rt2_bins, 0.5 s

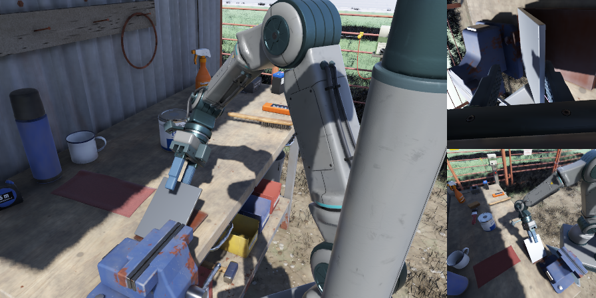R 400 226 999, -52 51 -68, 48 -49 -73, 48. Camera -219 321 1435, 83 -28 -47, -32 -95 1

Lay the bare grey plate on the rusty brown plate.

0 128 127 125 129 128 128 81
